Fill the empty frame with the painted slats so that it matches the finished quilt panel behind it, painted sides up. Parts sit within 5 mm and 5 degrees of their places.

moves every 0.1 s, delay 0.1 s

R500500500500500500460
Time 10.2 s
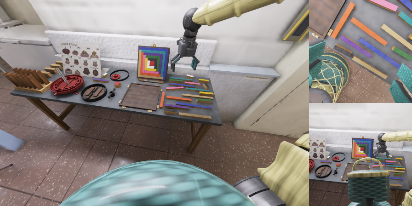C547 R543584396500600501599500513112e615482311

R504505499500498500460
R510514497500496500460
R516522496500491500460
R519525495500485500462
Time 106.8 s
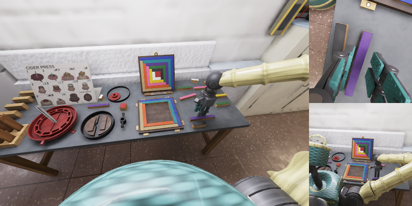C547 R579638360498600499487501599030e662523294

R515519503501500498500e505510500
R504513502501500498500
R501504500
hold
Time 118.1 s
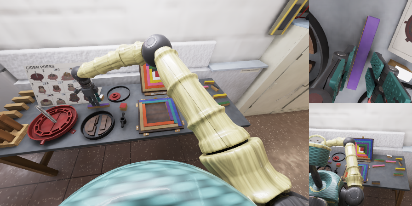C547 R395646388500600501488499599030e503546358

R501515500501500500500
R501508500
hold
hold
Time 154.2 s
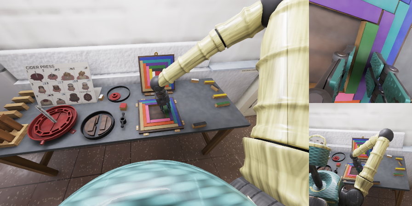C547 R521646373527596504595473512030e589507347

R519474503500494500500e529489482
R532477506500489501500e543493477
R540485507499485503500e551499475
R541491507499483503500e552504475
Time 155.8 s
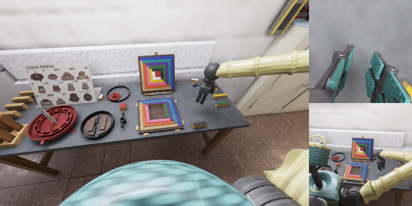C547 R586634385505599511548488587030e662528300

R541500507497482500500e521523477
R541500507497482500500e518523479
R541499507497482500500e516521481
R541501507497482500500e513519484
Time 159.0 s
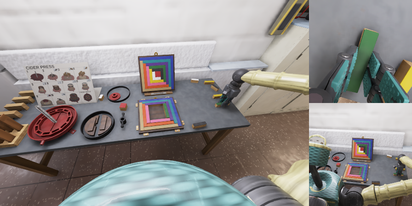C547 R631651392500600500479500598021e674549288

R493475499
R479468498
R465468497500501501500e494484505
R454476497e490481512
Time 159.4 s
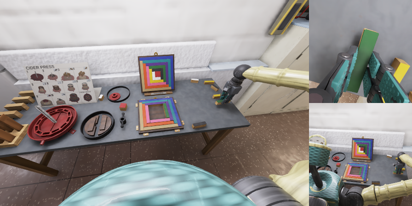C547 R625640391500600501479499598021e672545288

R449486495499501500500e486479519
R447493495
R447497495500501501500
R447500495e480481525
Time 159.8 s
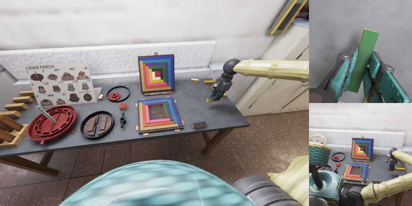C547 R604635389501600500481500598021e665534298

R448501495500501502500e479483526
R447500496500501502500e476483527
R446499496e474483528
R446500495500501501500e472484529
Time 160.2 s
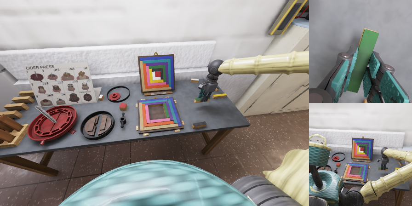C547 R581635387499600500482500598021e654525310

R447500496e470484529
R447500495500501501500e468485529
R447499495500501501500e466486528
R447499496500502501500e465487527
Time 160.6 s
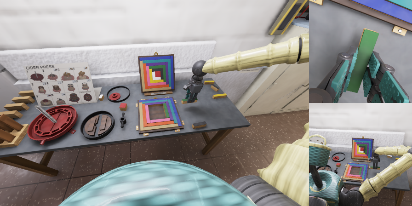C547 R558635385499600500484500599021e639519323

R447500496e463489527
R446500496500501502500e461489526
R447500495e460490525
R447499496500501501500e459492524
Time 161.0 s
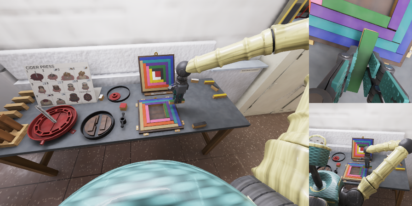C547 R535635383498600500485500599021e622513335

R447501496e458496524
R448503496500501501500e457496522
R451505496e459497520
R464508497e469501515
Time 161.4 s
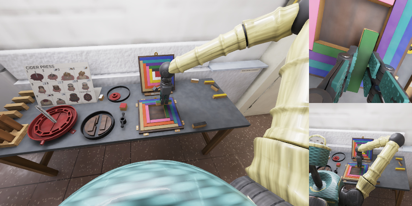C547 R512636382498600500487500599021e603511344

R479511498500501501500e481504511
R492507500e493504505
hold
R500500500
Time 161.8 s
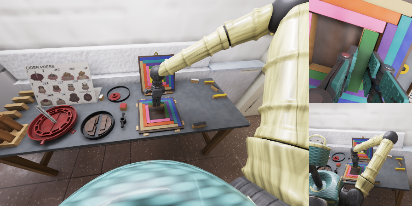C547 R504639381497600500488500599021e597512347

hold
R500501500
R500506500501500501500
R500510500
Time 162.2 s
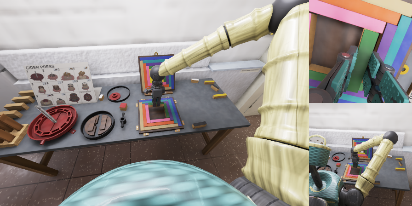C547 R504640381497600500488500599021e597513348

R501508501500500501500
R502503501
R501502500500500499500
R500505500
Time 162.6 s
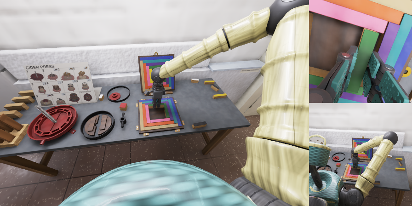C547 R505643381496600500488499599021e597514348

R499509500501500498500
R499511500501500498500
R498511499e493506506
R499509499
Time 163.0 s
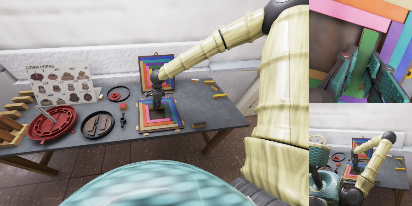C547 R504647381498600501488499599021e594515350

R500506500
R500502500500500500510
R499501500500500500505
hold
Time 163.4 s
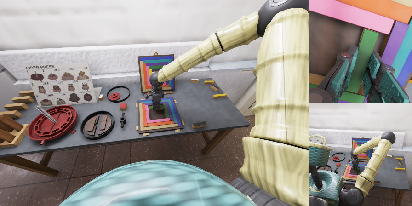C547 R504649381499600501488499599026e593516351

R500500500
R500499499501500500500
R500496499508500501500
R500493500515500502500
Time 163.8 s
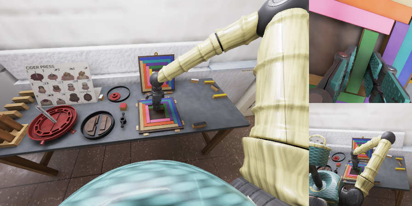C547 R504649381499600503488497599026e592513350

R499495504518500502500e486476490
R498499510517500502500e485484495
R498502510510500502500e489492498
R499501506e495498500
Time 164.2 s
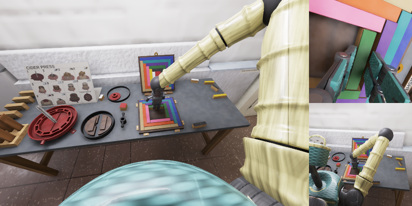C547 R504648384496596527488473595026e586506347

Re499500500
R500500501
hold
hold
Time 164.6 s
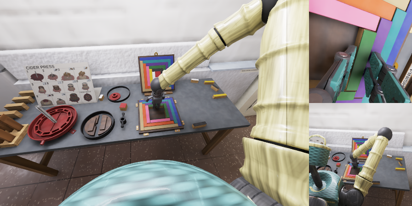C547 R504648385495596528488472595026e586506347

R500498500500500500504
R501495499
R502485500
R507475503e514488487
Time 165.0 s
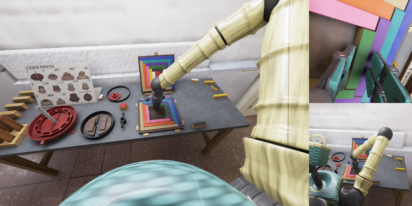C547 R504645385495596528488472595030e587503345

R523472506499500499500e531490481
R539476509498500499500e544494477
R550484512497500500500e549502478
R553492513497499500500e550507480
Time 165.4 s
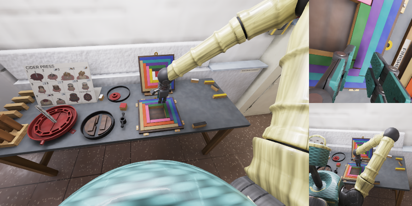C547 R519634388495597526488474596030e604501336

R554497512497499499500e547511481
R553499512497500498500e544513481
R554500512496500499500e541515480
R554500513496500499500e540515479
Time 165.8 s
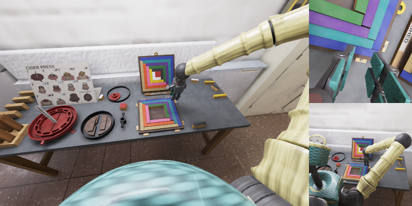C547 R543634394496598520487479597030e625507327

R554500512497500499500e537516480
R553500513497500498500e534516480
R553499513497500498500e531516480
R554500512497500499500e528516481
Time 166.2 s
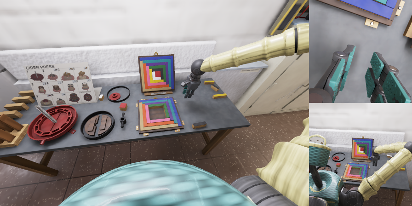C547 R566634399497599515486484598030e641514318

R554499512497500499500e526516482
R554499513497500498500e523515483
R553500513497500498500e520516485
R553500512497500499500e518516487
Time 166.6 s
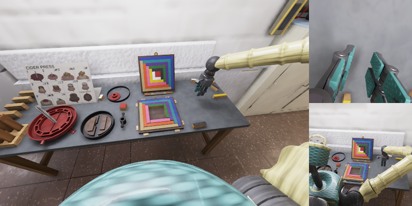C547 R590634404498599510486489598030e652522310

R554500512497500499500e516514488
R554499513497499498500e513513491
R553500513497499498500e510513494
R553502513497500498500e508512496
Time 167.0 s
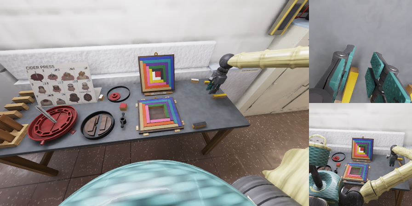C547 R614634410498600505485494599030e659529306

R552506512497500499500e505512500
R548511511497500499500e503512503
R531516507498500498500e500511507
R514519504499500498500
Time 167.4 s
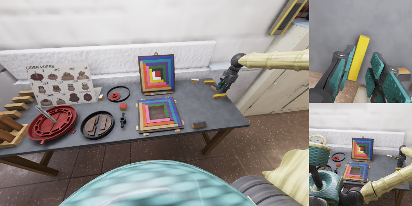C547 R634639414499600501485499599030e660534306

R504512501
hold
hold
hold
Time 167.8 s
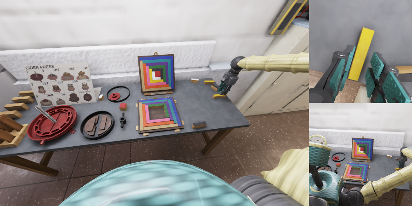C547 R635642414500600501485499599030e660535308

hold
hold
R500509500
R499517499
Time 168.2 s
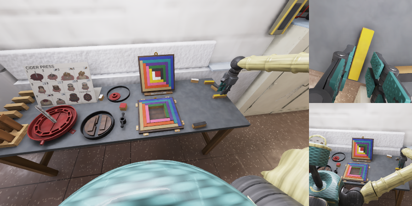C547 R635643415500600501485499599030e660535308

R500520499
R500516499
R499508500
hold
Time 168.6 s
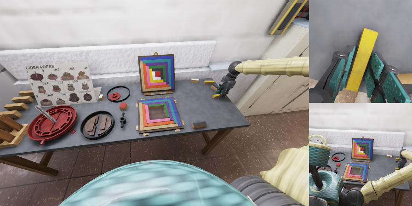C547 R635651414500600501485500599030e659537310

hold
R500499499500500500497
hold
R500499500500500500488
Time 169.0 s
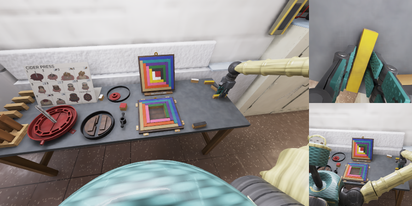C547 R635651414500600501485499599027e659537310

R499499500
hold
hold
R499497500500501500492
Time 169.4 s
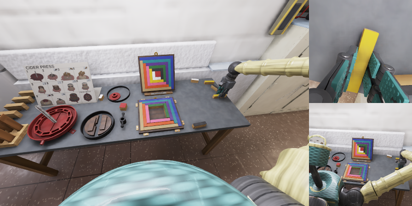C547 R635651414500600501485499599021e659537310

R497485499500502500500
R493473497500505500500e503491491
R479467493500510500500e501486490
R465469488500514500500e495479494
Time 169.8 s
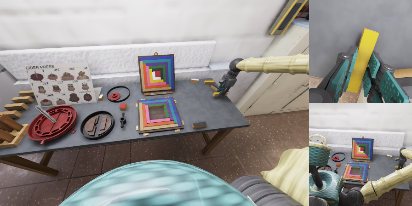C547 R631642413500600501493499600021e659534307

R455477485499516499500e491477498
R450486483499517500500
R448494482500517500500
R449498482500517500500e482479510
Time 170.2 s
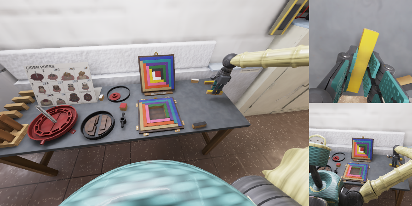C547 R611635406501600501518499598021e654523308

R448499483499516500500e481481512
R448500482499516500500e479481514
R447500482500517500500e475479515
R448499482500517501500e473479515
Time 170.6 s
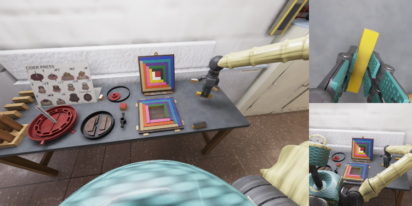C547 R588635398502600500542499591021e644514314

R448499482500516501500e471480516
R448499483500516500500e468480517
R448500483499517500500e464480518
R448499482499517501500e463481517
